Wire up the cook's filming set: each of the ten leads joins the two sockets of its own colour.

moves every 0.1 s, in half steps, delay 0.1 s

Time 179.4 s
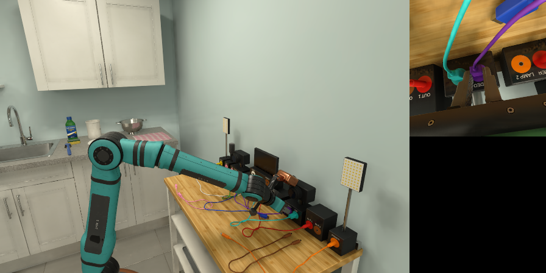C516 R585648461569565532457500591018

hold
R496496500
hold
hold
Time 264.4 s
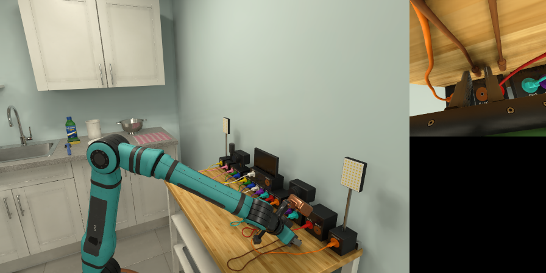C516 R583657425569568524467500594023

R497496499500500500478
hold
hold
hold
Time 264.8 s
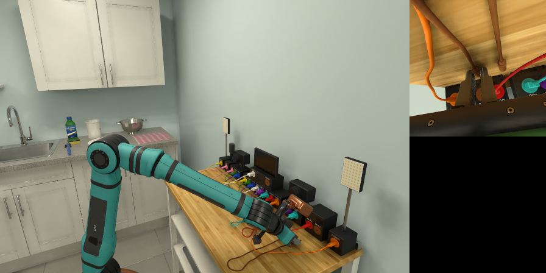C516 R583657425569568524467500594011

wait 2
R498474501
R498448501
R498416501
R492402502
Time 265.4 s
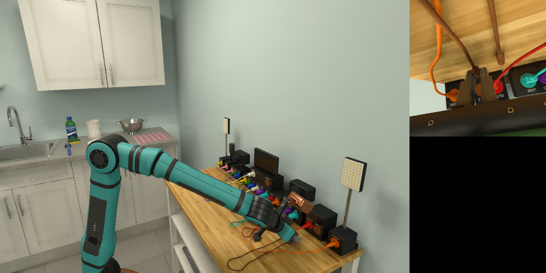C516 R583652425569568524467500595011

R475410503
R449432509499498498500
R410454517499496498500
R374470525499494498500
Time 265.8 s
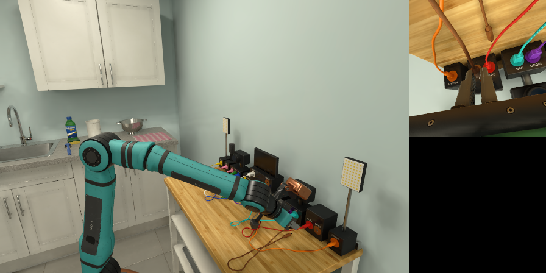C516 R579639426569568524467500594011

R350478530500492500500
R339480536500492500500
R338482541501492502500
R341480548500492500500
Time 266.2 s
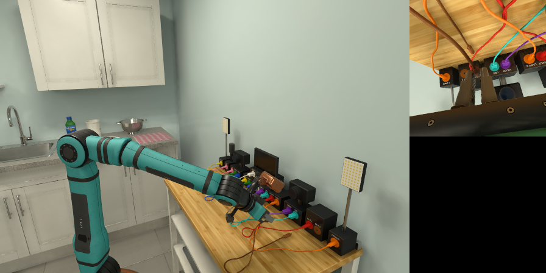C516 R556636431569567527463501593011

R350480562500492500500
R364480577500492500500
R399480598
R439480618501494502500
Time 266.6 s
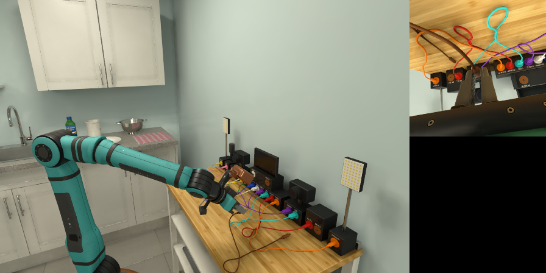C516 R532633442568567529460501591011

R494482630
R539486635
R576488630
R597490626
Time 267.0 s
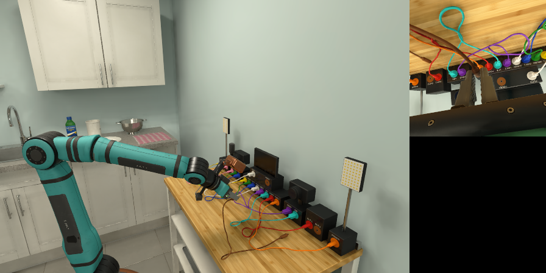C516 R532630463567568530458501591011

R611492619
R618494614
R617498603
R611504591
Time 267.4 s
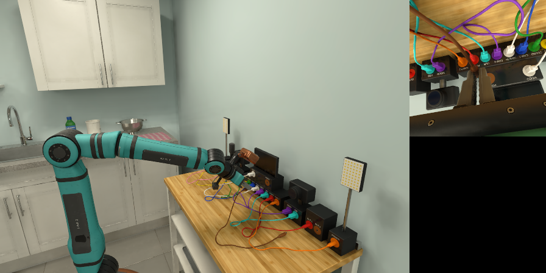C516 R550630481566568531458500591008

R589508568501500497500
R565512546
R538508524
R521504512
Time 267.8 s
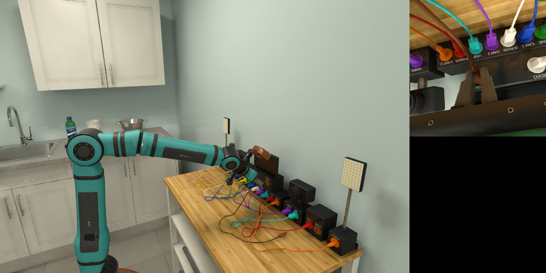C516 R565632492567568531458500591011

hold
hold
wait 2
R504498503502500499500
R510498506503500496500
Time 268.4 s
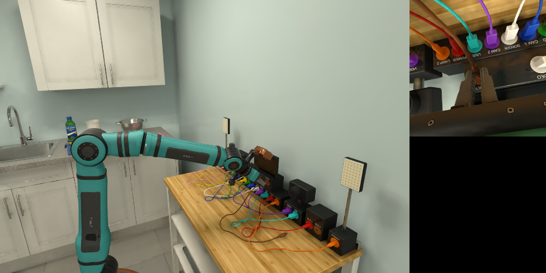C516 R567632493567567531458500591011

R513498509
R513496509
R513494509
R512492507
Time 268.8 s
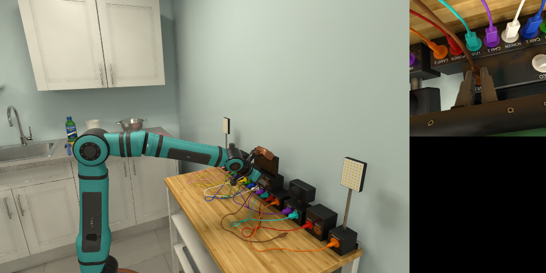C516 R569633494568566532458500591011

hold
hold
hold
R501496502501500497500
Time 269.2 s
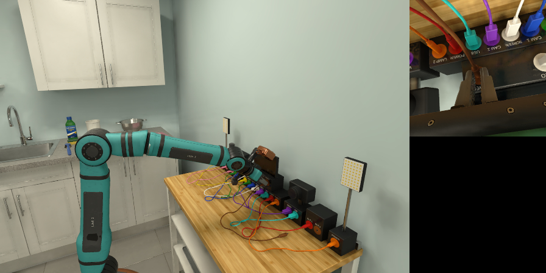C516 R570632494567567531458500591011

R498498501500500500510
R497498499500500500506
R496498500
R492496497
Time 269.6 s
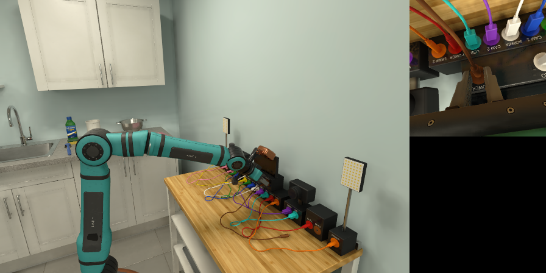C516 R570633495567568531458500591017

R489494496
R489494496
R489494496
hold
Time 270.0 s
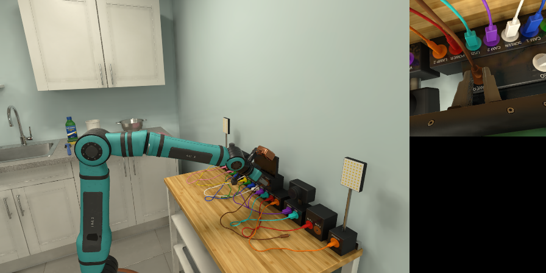C516 R569632494567567531458500591017

hold
hold
R498496501500500500483
hold
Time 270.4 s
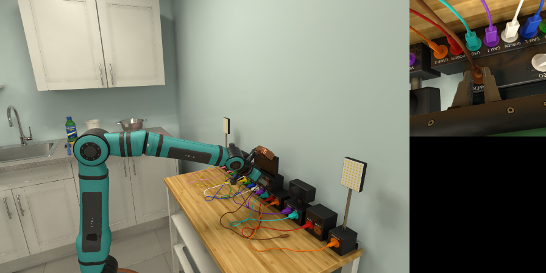C516 R568632494567567531458500591017

hold
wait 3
R504496503
R512494506
R517494507499500498500
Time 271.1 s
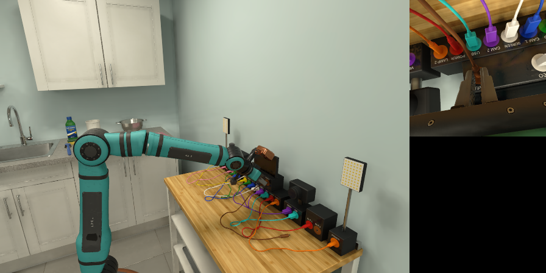C516 R568632494567568531458500591011

R523496511
hold
R515500508501500497500
hold
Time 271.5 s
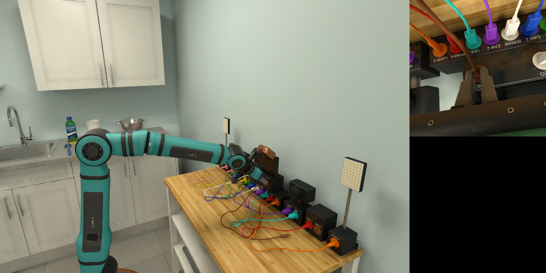C516 R570631494566569531458500591011

hold
hold
hold
R504500503
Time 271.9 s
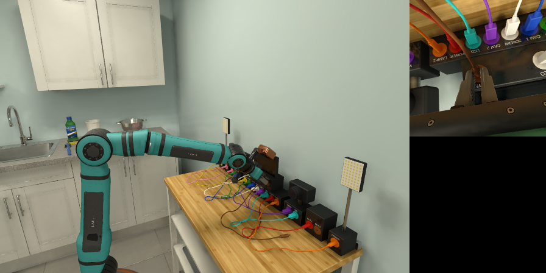C516 R570631494565569531458500591011

R495500498
hold
R495500498
R495500498
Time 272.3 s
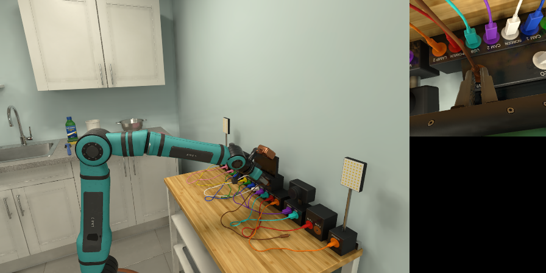C516 R570632494567568531458500591011

hold
hold
R496498500500500500510
R498496501500500500508
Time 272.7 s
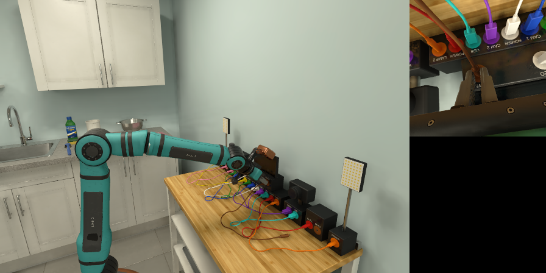C516 R570632494567567531458500591011

hold
hold
hold
hold
hold
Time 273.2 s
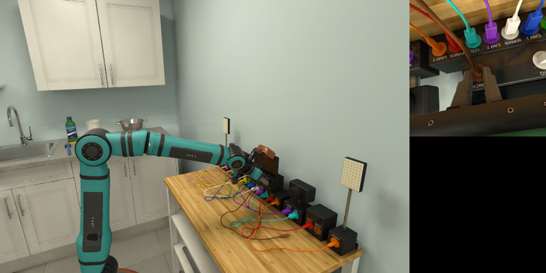C516 R570631494567567531458500591019

hold
R488484494
R478472491
R470460484
R468458475
R479476448500506500500
